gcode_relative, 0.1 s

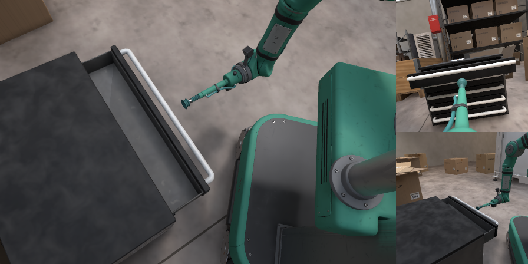R 168 484 352, -71 71 0, 71 71 0, 40. Camera -203 449 1067, 38 -3 -92, 20 -97 11

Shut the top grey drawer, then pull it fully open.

G91 G1 X-3.1 Y2.6 Z-0.1
